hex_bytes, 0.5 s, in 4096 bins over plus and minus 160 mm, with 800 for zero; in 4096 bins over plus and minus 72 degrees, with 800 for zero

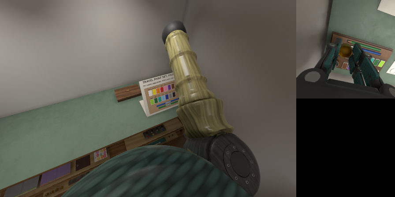R 311 618 932, 0 100 -2, -92 -1 -40, 29. Base. Head -33 48. Camera 725, 0 74 67, 100 0 0

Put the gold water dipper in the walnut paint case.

5F372CA4A800800800D49800800800800800
